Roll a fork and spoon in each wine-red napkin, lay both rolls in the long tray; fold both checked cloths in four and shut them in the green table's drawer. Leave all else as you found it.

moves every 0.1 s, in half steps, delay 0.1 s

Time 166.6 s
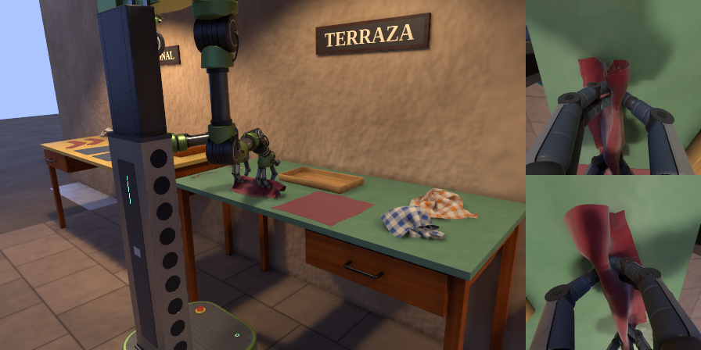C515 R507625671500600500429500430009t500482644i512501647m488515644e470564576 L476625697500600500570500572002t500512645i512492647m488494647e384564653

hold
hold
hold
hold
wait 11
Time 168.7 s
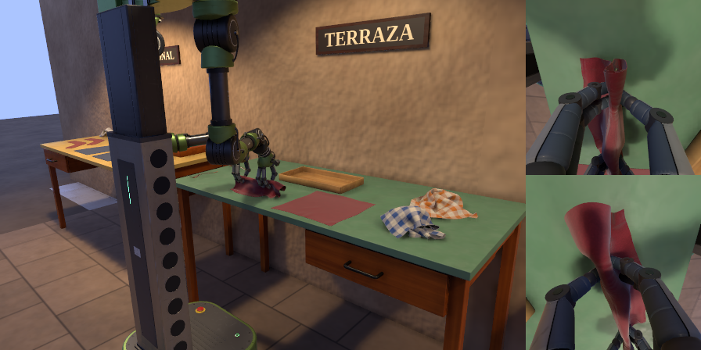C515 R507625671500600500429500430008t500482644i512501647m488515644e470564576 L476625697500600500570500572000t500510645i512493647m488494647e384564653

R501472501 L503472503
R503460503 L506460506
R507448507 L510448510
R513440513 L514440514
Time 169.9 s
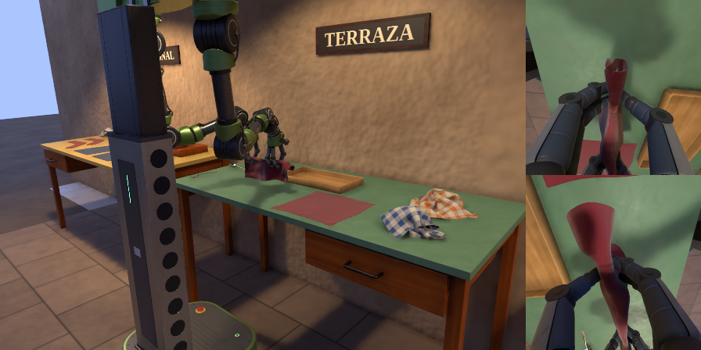C515 R519604683500600500429500430008t500482644i512501647m488514644e475564590 L489604710500600500570500572000t500510645i512493647m488494647e399564659

R562474565501500499500t500507498 L564474566
R562476565503500497500 L564476566503500497500
R565478565504500496500 L564478566504500496500
R565482565504500496500 L565482568506500494500
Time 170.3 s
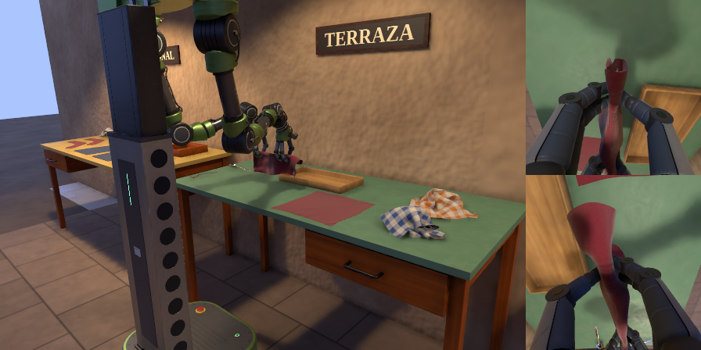C515 R530600694501600500429500430008t500483644i512501648m488514644e481561603 L500600722500600501570499572000t500510645i512493647m488494647e412562667

R567484566506498494500 L567484566506500494500
R567486566506500494500 L567486566506500494500
R565488568507500493500 L565488568506500494500
R564488566506500494500 L565488568506500494500
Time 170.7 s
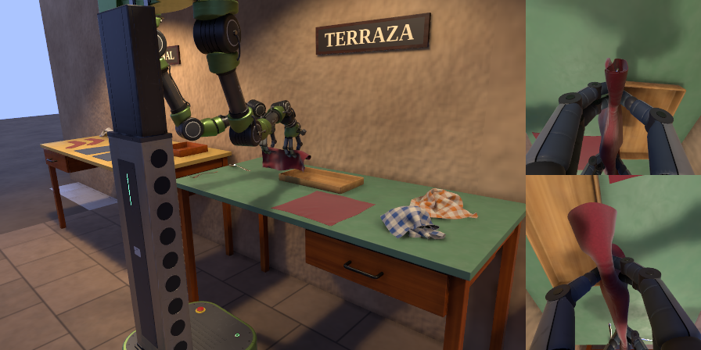C515 R541598705503600502429504430008t500483644i512501648m488514644e488556613 L511598733503600503570496572000t500510645i512493647m488494647e423558674

R559488562506500494500 L561488564506500494500
R557488557506500494500 L557488557506500494500
R548490548 L548490548506500494500
R540490540504500496500 L538490538
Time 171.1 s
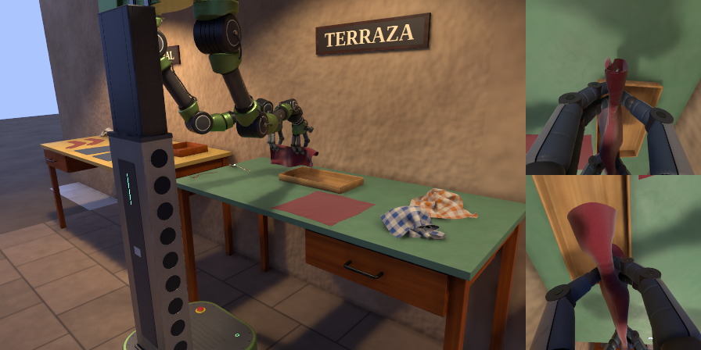C515 R551597716506600505429508430008t500483644i512501648m488514644e494550623 L521597743505600506570492571000t500510645i512493647m488494647e432552681

R528492528 L527492530
R518494518503500497500 L518494521503500497500
R510496510
hold
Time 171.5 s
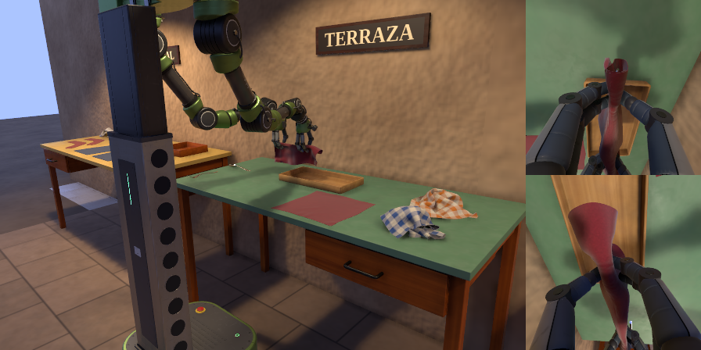C515 R556596721507600507429510430008t500483644i512501648m488514645e498545628 L526596748507600507569490571000t500510645i512493647m488494647e437549685

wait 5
R499498496
hold
hold
hold
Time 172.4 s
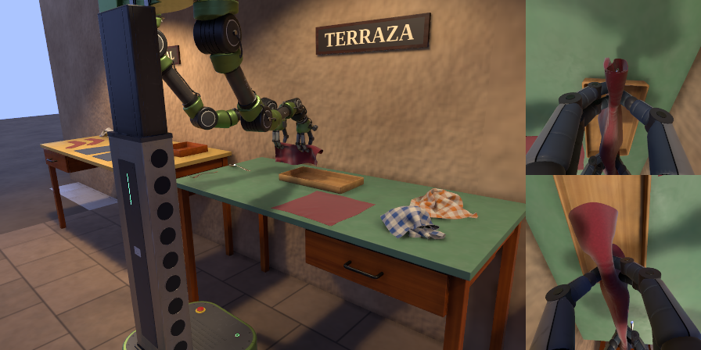C515 R556596721508599507429510430007t500483644i512501648m488514645e498545629 L527596749507599508569489571000t500510645i512493647m488494647e437548685

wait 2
B501499500
B502498500
B503497500
L501498499 B504496500
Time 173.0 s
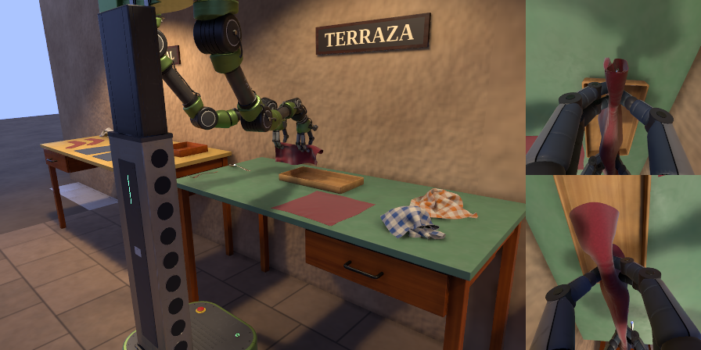C515 R556596721508599507429510430007t500483644i512501648m488514645e498545629 L527596749507599508569489571000t500510645i512493647m488494647e438548685

B505496500
B506495500
B506494500
Lm500510496 B507493500
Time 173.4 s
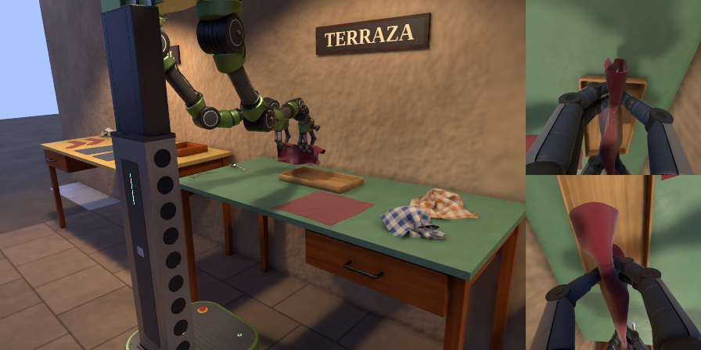C515 R559596721508599507429510430007t500483644i512501648m488514645e501545629 L530596749507599508569489571000t500510645i512493647m488494647e441548685

B507493500
B507493500
B507492500
B508492500
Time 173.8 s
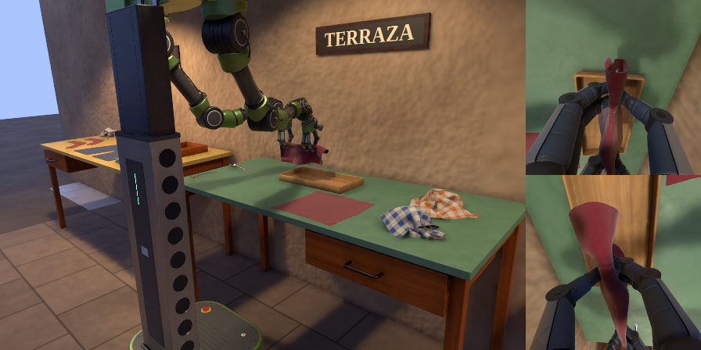C515 R563596721508599507429510430007t500483644i512501648m488514645e505545629 L534596749507599508569489571000t500510645i512494647m488494647e445548685

B508492500
B508493500
B508493500
B507493500
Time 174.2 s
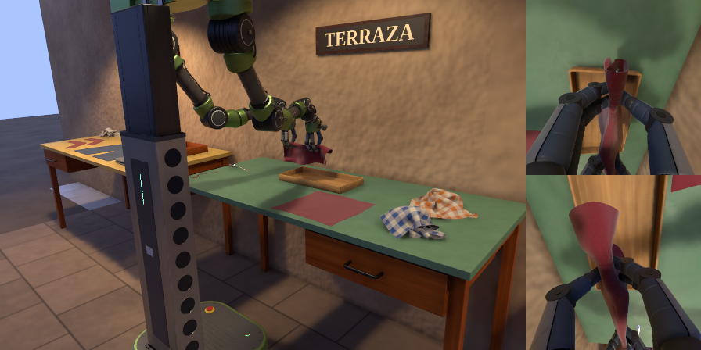C515 R568596721508599507429510430007t500483644i512501648m488514645e510545629 L538596749507599508569489571000t500510645i512494647m488494647e449548685

B506494501
R497496497 B506495501
B505495500
B504496499
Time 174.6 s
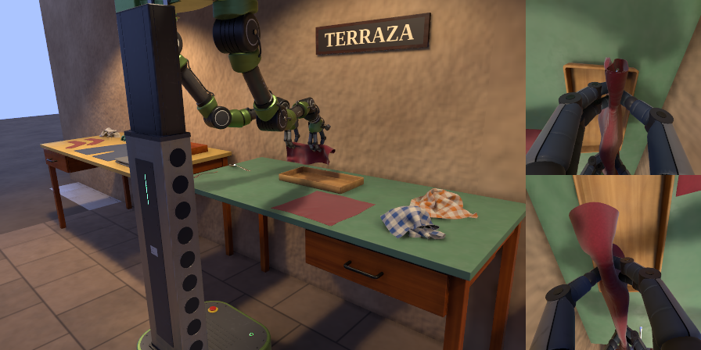C515 R571596722508599507429510430007t500483644i512501648m488514645e513545629 L542596749507599508569489571000t500510645i512494647m488494647e453548685

B503497500
B503498500
hold
hold
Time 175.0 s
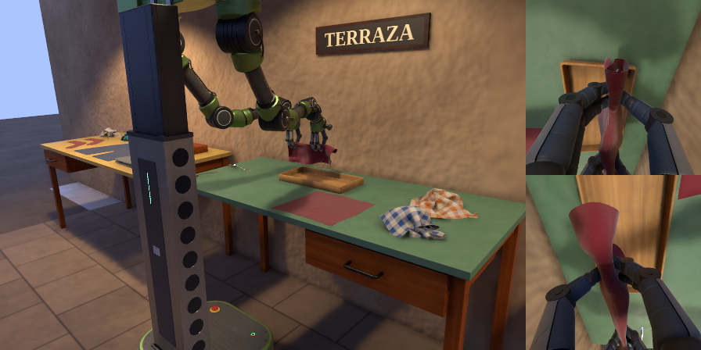C515 R573596722508599507429510430007t500483644i512501648m488514645e515545629 L544596749507599508569489571000t500510645i512494647m488494647e455548685

B501499500
B502498500
B503497500
B504496500
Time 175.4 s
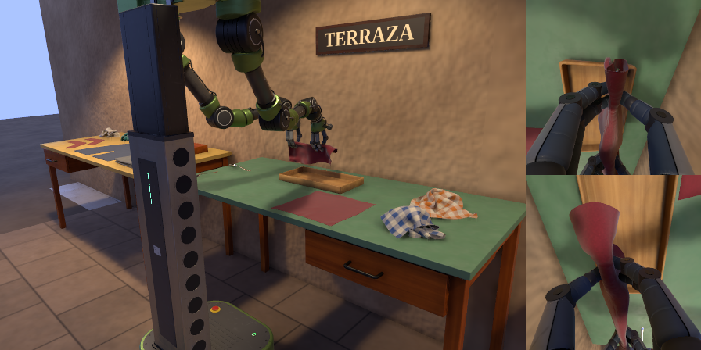C515 R574596722508599507429510430007t500483644i512501648m488514645e516545629 L544596749507599508569489571000t500510645i512494647m488494647e456548685

B505495500
B505494501
B506494500
B507494500
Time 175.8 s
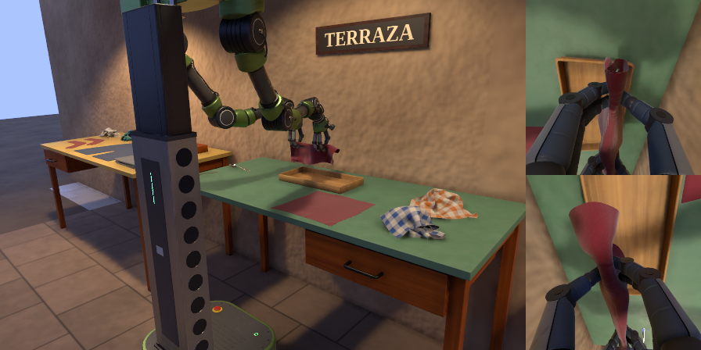C515 R577596722508599507429510430007t500483644i512501648m488514645e519545629 L547596749507599508569489571000t500510645i512494647m488494647e458548685

B508493500
B507492500
B508492500
B508493500
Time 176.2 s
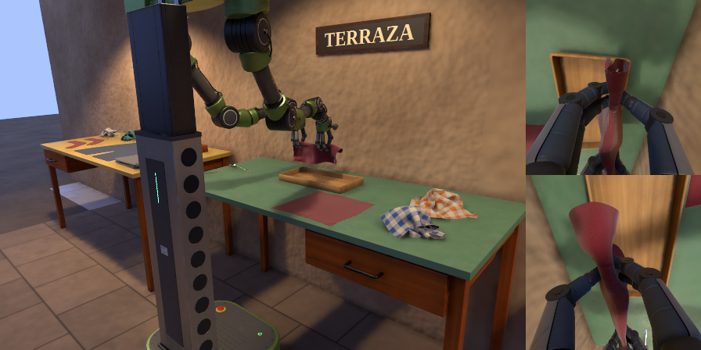C515 R581596722508599507429510430007t500483644i512501648m488514645e523545629 L551596749507599508569489571000t500510645i512494647m488494647e462548685

B508493500
B507493500
B507493500
B507493501
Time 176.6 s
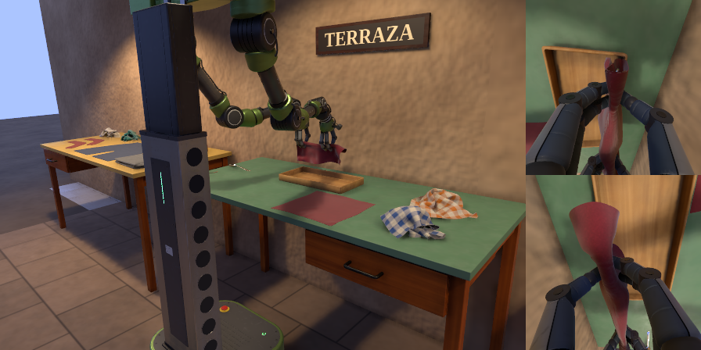C515 R585596722508599507429510430007t500483644i512501648m488514645e527545629 L556596750507599508569489571000t500510645i512494647m488494647e467548685

B506494500
B505495500
B504496500
B504497500
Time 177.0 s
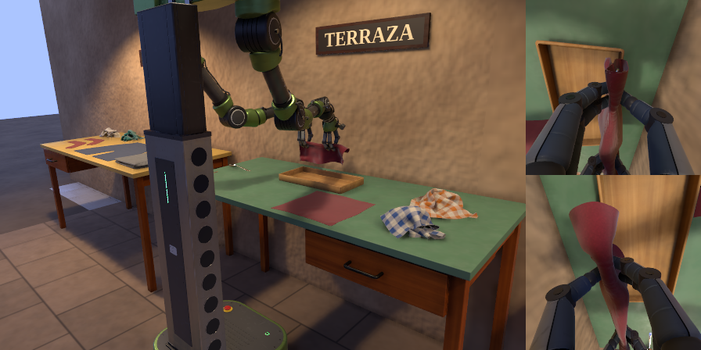C515 R589596722508599507429510430007t500483644i512501648m488514645e531545629 L559596750507599508569489571000t500510645i512494647m488494647e470548685

B503498500
B501498500
hold
B501499500
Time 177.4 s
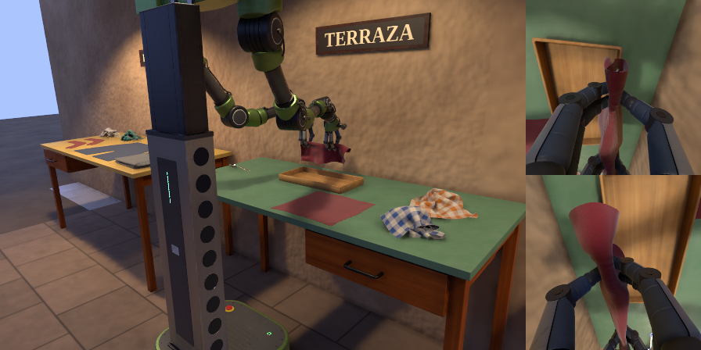C515 R590596722508599507429510430007t500483644i512501648m488514645e532545629 L561596750507599508569489571000t500510645i512494647m488494647e472548685

B503498500
B505496500
B506494500
B507493500
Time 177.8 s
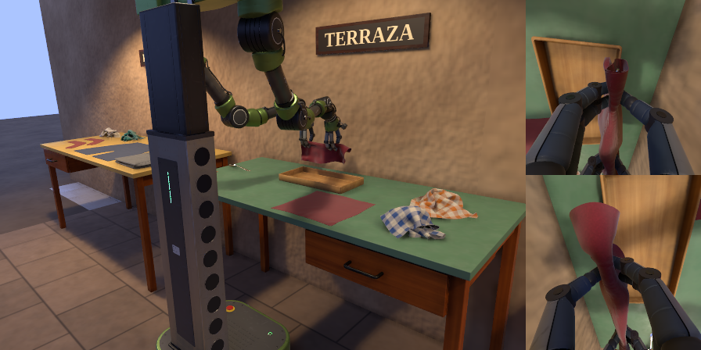C515 R591596722508599507429510430007t500483644i512501648m488514645e533545629 L562596750507599508569489571000t500510645i512494647m488494647e473548686

B508493500
B507493500
B506493500
B505494500
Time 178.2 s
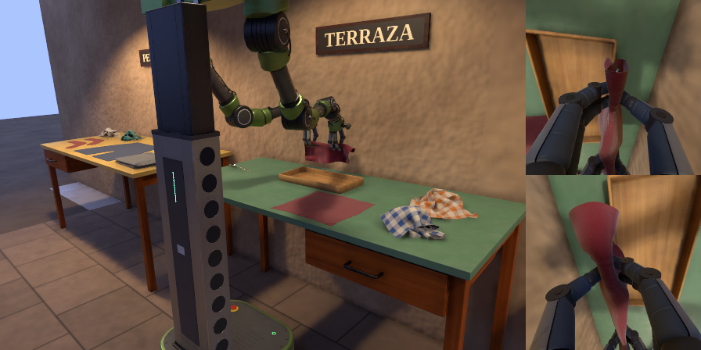C515 R596596722508599507429510430007t500483644i512501648m488514645e538545630 L566596750507599508569489571000t500510645i512494647m488494647e477548686

B505496500
hold
hold
hold
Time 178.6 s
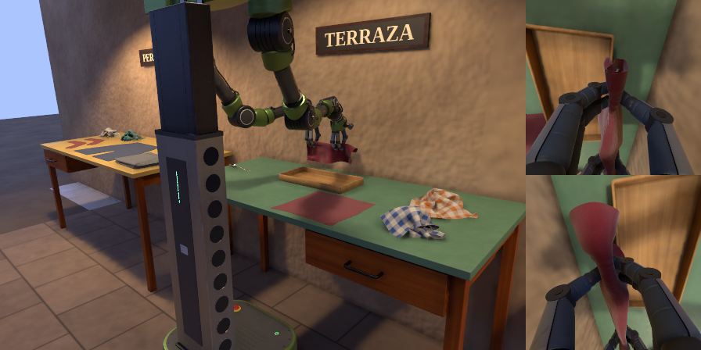C515 R598596722508599507429510430007t500483644i512501648m488514645e540545630 L569596750507599508569489571000t500510645i512494647m488494647e480548686

hold
hold
hold
hold
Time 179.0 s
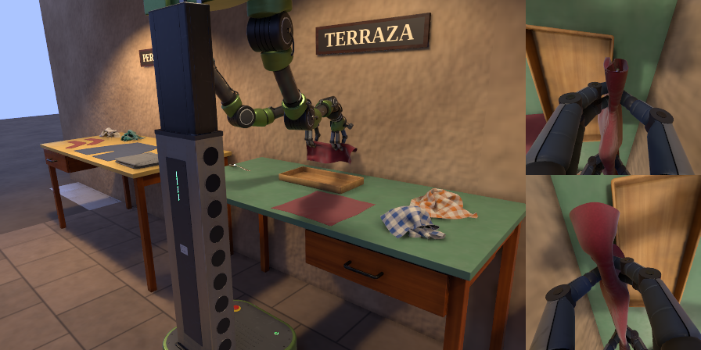C515 R598596722508599507429510430007t500483644i512501648m488514645e540545630 L568596750507599508569489571000t500510645i512494647m488494647e480548686

hold
hold
hold
R497500497 L497500497
R499512499e503510503 L499512499e503510503
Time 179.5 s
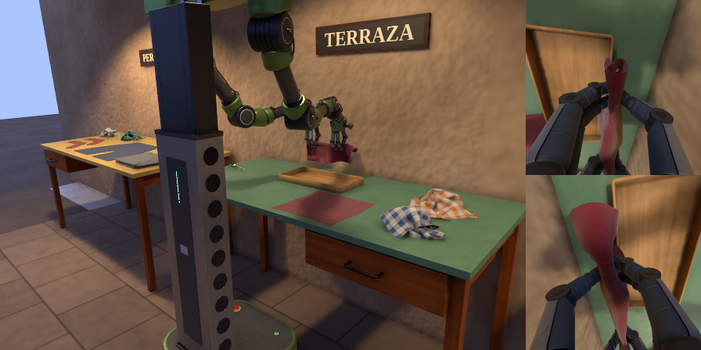C515 R598596722508599507429510430007t500483644i512501648m488514645e540545630 L569596750507599508569489571000t500510645i512494647m488494647e480548686

R499530499e504528504 L499530499e504528504
R499548499e503544503 L499550499e504544504
R499562499e503552503 L499562499e503552503
R499562499e503552503 L499562499e503554503
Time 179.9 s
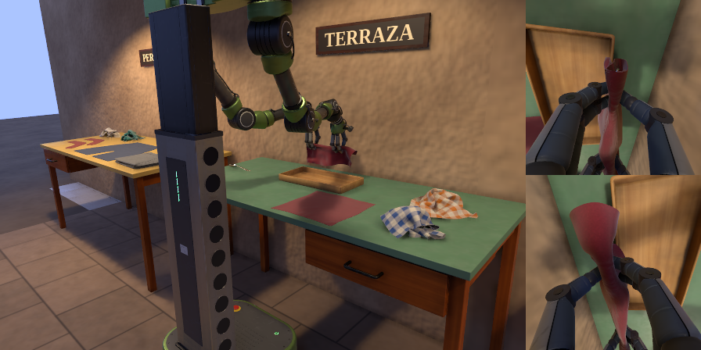C515 R598600722508599507429510430007t500483644i512501648m488514645e540549630 L569600750507599508569489571000t500510645i512494647m488494647e480552686

R499560499e503552503 L499558499e503554503
R499550496e503552503 L499550499e503552503
R499536496e503548503 L499536499e504548504
hold
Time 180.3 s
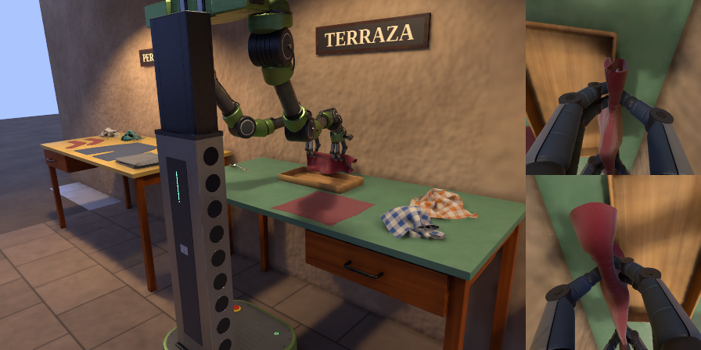C515 R598610722508599507429510430007t500483644i512501648m488514645e540558630 L569611750507599508569489571000t500510645i512494647m488494647e480561686

hold
hold
R499498499
hold
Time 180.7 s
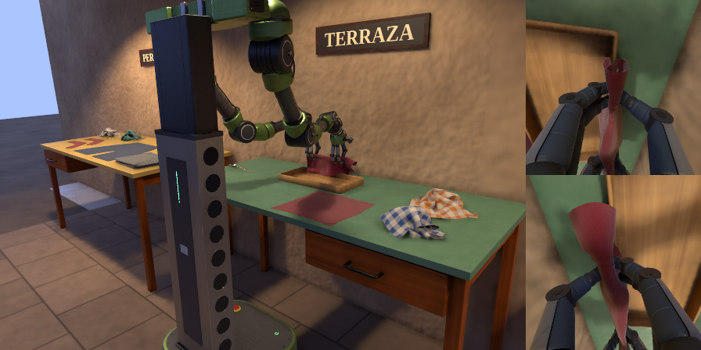C515 R598613722508599507429510430007t500483644i512501648m488514645e540562630 L569613750507599508569489571000t500510645i512494647m488494647e480565686

hold
R499502499 L497502497
R497504497 L497504497
R497510497 L496510496
R496514496499500501500 L496514496499500501500
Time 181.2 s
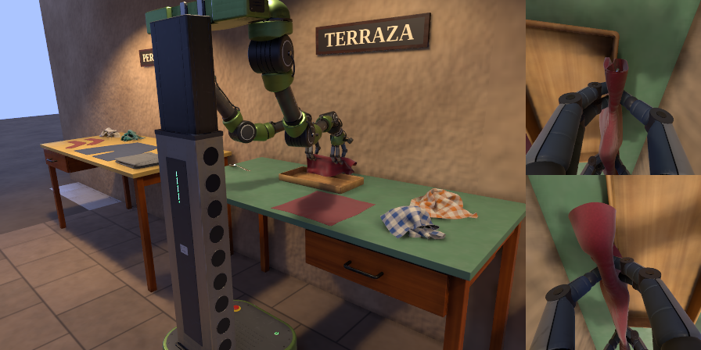C515 R598613722508599507429510430007t500483644i512501648m488514645e540562630 L569614750507599508569489571000t500510645i512494647m488494647e480565686

R496520493 L494518494497500503500
R494522492497500503500 L493522493
R492524489497500503500 L490522490497500503500
R487522487496500504500 L487522487496500504500
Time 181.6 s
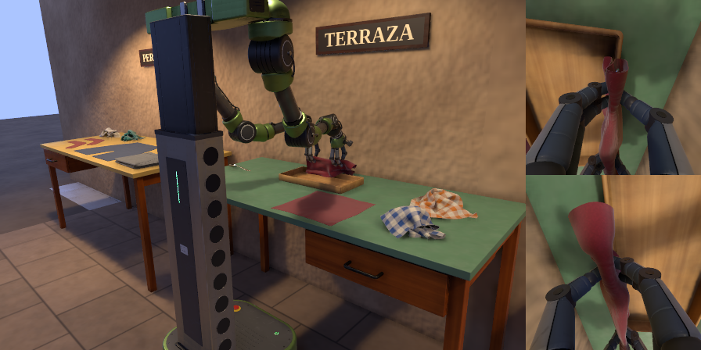C515 R597617722507600506429509430007t500483644i512501648m488514645e540562629 L568617749506600507569491572000t500510645i512494647m488494647e480565686

R484520484496500504500 L484520484496500504500
R482518482494500506500 L483518483494500506500
R482518482494500506500 L482518482494500506500
R482518482494500506500 L482518482494500506500
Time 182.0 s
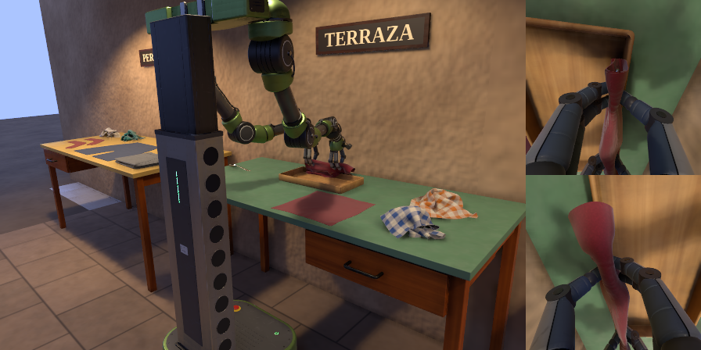C515 R595620719504600503429505430007t500483644i512501648m488514645e540563629 L566620747503600504570495572000t500510645i512494647m488494647e479566685

R482518482494500506500 L480518480494500506500
R480518480493500507500 L482518482493500507500
R480516480493500507500 L482516482493500507500
R480516480492498508500 L482516482492500508500
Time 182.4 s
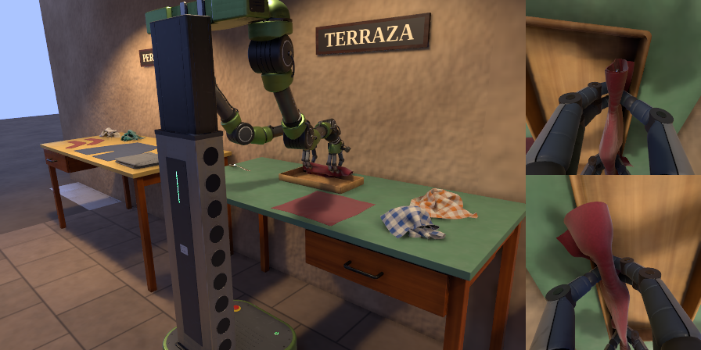C515 R592624716500600500429500430007t500483644i512501648m488514645e539564628 L563624744500600500570500572000t500510645i512494647m488494647e477567684

R482516482492498508500 L482516482490500507500
R483516480490500510500 L483516483489500508500
R483514483490500510500 L483516483490500510500
R484514484490500510500 L486514486490500510500
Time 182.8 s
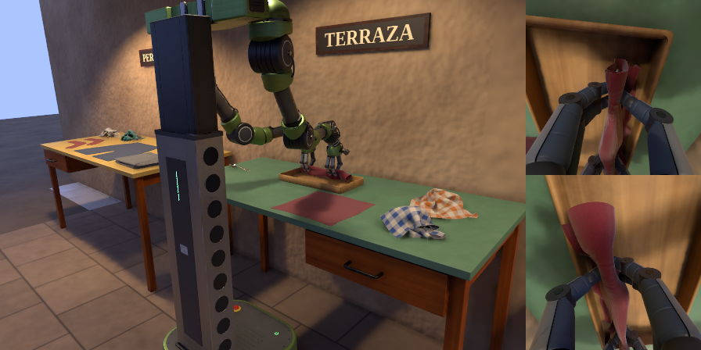C515 R589627713495600495429493430007t500483644i512501648m488514645e539564627 L560627741495600495569507572000t500510645i512494647m488494647e477567684

R486514486490500510500 L486514486490500510500
R489514486492500508500 L489512489490500510500
R492510489493500510500 L492510492492500508500
R493510490493500507500t500502500i500493497m500502501 L493510493493500507500
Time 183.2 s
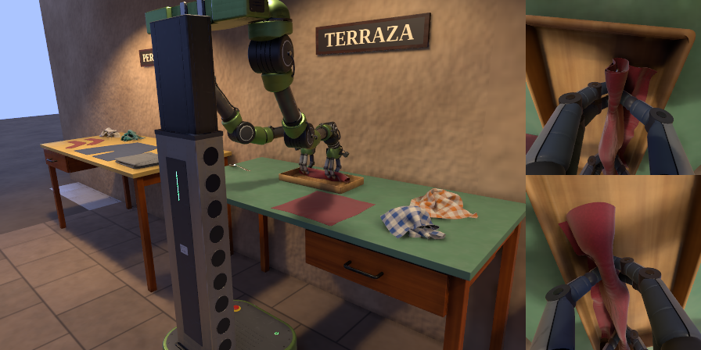C515 R587629711490599490430486430008t500483644i512502648m488514645e539563629 L558629739490599489569515571000t500510645i512494647m488494647e479566685

R494506494494500506500t500501500i500494497m500503501
R496506496 L496506496497500503500
hold
hold
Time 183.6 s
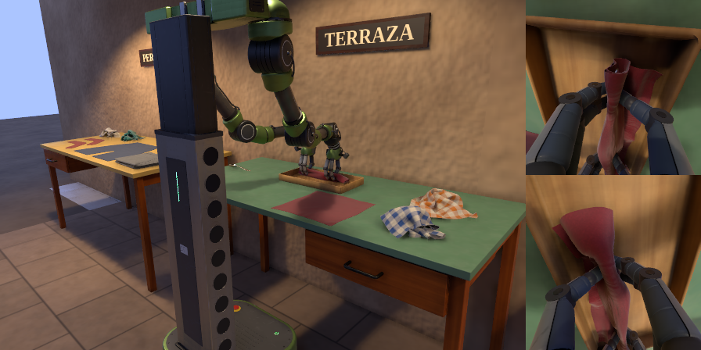C515 R586630711487598487430482431010t500482644i512503648m488516645e540562630 L557630739487598487569518570000t500510645i512494647m488494647e480565686

Ri500492496
Rt500503499m500499500
Rt500504499i500491496m500498500
Rt500505499i500490495m500498499
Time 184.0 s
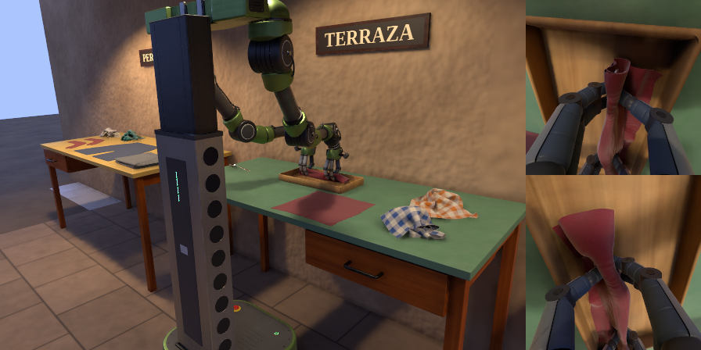C515 R586630711487598487430482431010t500482644i512503648m488516645e540562630 L557630739487598487569519570000t500510645i512494647m488494647e480565686

Rt500504499i500491495
Rt500501500i500493496m500501500 Lt500491496i500508496m500510495
R500498500t500497501i500502499m500505501 L500500497t500498498i500500498m500502497
R501496501501500499500t500488502i500519500m500513502 L503498500501500499500t500512500i500486500m500486499
